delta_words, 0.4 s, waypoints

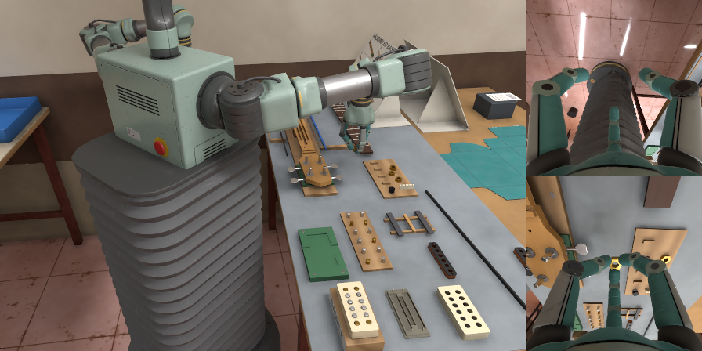R 282 625 1116, 1 100 0, 92 -1 -38, 13, tips 0 -13 146, 14 8 146, -13 7 146. L -283 521 1396, 1 100 0, 76 0 64, 80, tips 0 48 147, 42 -24 146, -41 -24 146. Base. Camera 709, -1 55 84, 100 2 0

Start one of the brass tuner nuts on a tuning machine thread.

R left 96 up 13 near 17 tipnear 1 ccw 46 close 13t500512494i484490491m516491491 L right 0 close 1t500500500i500500500m500500500 B500500500
